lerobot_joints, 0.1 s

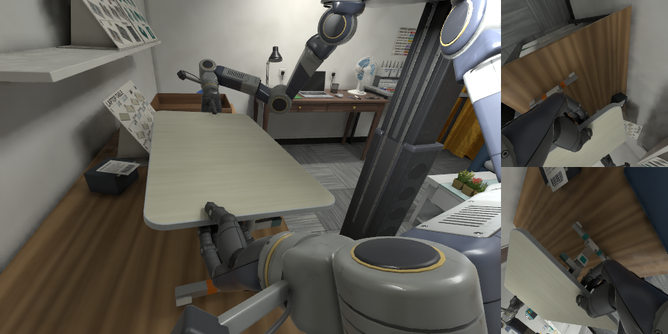R joints 44 36 -24 69 71 -114 74, 475 -217 1056, -15 99 2, 21 5 -98, 10, tips 16 36 124, 21 62 126, 3 60 126, -13 58 121, -28 56 109. L joints 64 51 -59 64 99 -86 84, 546 280 1076, 23 -97 7, -21 2 98, 8, tips 15 -36 123, 21 -57 125, 4 -60 125, -13 -59 121, -28 -56 109. Torso joints 709. Base. Camera 566 520 1298, -26 -82 -51, -96 27 5
{"right_j1.pos": 44.0, "right_j2.pos": 36.5, "right_j3.pos": -23.8, "right_j4.pos": 69.1, "right_j5.pos": 71.3, "right_j6.pos": -114.1, "right_j7.pos": 73.6, "right_grip.pos": 10, "right_thumb_x.pos": 16.0, "right_thumb_y.pos": 36.3, "right_thumb_z.pos": 123.7, "right_index_x.pos": 21.2, "right_index_y.pos": 61.8, "right_index_z.pos": 126.0, "right_middle_x.pos": 3.2, "right_middle_y.pos": 60.2, "right_middle_z.pos": 125.6, "right_ring_x.pos": -12.7, "right_ring_y.pos": 58.4, "right_ring_z.pos": 120.9, "right_little_x.pos": -27.7, "right_little_y.pos": 55.8, "right_little_z.pos": 109.2, "left_j1.pos": 64.3, "left_j2.pos": 51.2, "left_j3.pos": -59.3, "left_j4.pos": 63.8, "left_j5.pos": 99.5, "left_j6.pos": -85.8, "left_j7.pos": 84.1, "left_grip.pos": 8, "left_thumb_x.pos": 14.8, "left_thumb_y.pos": -36.1, "left_thumb_z.pos": 123.2, "left_index_x.pos": 21.3, "left_index_y.pos": -57.5, "left_index_z.pos": 124.7, "left_middle_x.pos": 4.1, "left_middle_y.pos": -60.3, "left_middle_z.pos": 125.2, "left_ring_x.pos": -13.1, "left_ring_y.pos": -58.7, "left_ring_z.pos": 121.2, "left_little_x.pos": -27.7, "left_little_y.pos": -55.8, "left_little_z.pos": 108.8, "t1.pos": 708.8, "forward.pos": 0.0, "left.pos": 0.0, "turn_left.pos": 0.0}

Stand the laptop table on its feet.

{"right_j1.pos": 45.0, "right_j2.pos": 39.6, "right_j3.pos": -29.0, "right_j4.pos": 65.2, "right_j5.pos": 74.4, "right_j6.pos": -113.5, "right_j7.pos": 77.4, "right_grip.pos": 0, "right_thumb_x.pos": 15.3, "right_thumb_y.pos": 63.4, "right_thumb_z.pos": 111.6, "right_index_x.pos": 19.7, "right_index_y.pos": 41.6, "right_index_z.pos": 118.4, "right_middle_x.pos": 4.7, "right_middle_y.pos": 50.2, "right_middle_z.pos": 121.2, "right_ring_x.pos": -11.9, "right_ring_y.pos": 54.1, "right_ring_z.pos": 120.3, "right_little_x.pos": -27.7, "right_little_y.pos": 55.8, "right_little_z.pos": 109.2, "left_j1.pos": 61.7, "left_j2.pos": 53.1, "left_j3.pos": -59.9, "left_j4.pos": 59.7, "left_j5.pos": 100.0, "left_j6.pos": -87.1, "left_j7.pos": 86.7, "left_grip.pos": 0, "left_thumb_x.pos": 20.7, "left_thumb_y.pos": -62.8, "left_thumb_z.pos": 111.1, "left_index_x.pos": 20.0, "left_index_y.pos": -43.7, "left_index_z.pos": 118.9, "left_middle_x.pos": 4.9, "left_middle_y.pos": -47.2, "left_middle_z.pos": 119.2, "left_ring_x.pos": -12.5, "left_ring_y.pos": -54.5, "left_ring_z.pos": 119.6, "left_little_x.pos": -27.2, "left_little_y.pos": -55.6, "left_little_z.pos": 108.5, "t1.pos": 709.2, "forward.pos": -0.1, "left.pos": 0.0, "turn_left.pos": 0.0}
